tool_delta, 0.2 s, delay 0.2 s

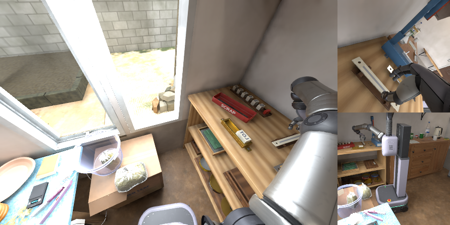R 559 412 279, 1 100 -3, 29 -3 -96, 38, tips 12 14 104, 20 64 105, 6 65 106, -8 34 55. Base. Head -7 46. Camera 1283, 0 72 70, 100 0 0

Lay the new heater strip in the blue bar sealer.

R505503519500500501495t500502500i500499500m500498500r500500500 B500500500 E500500
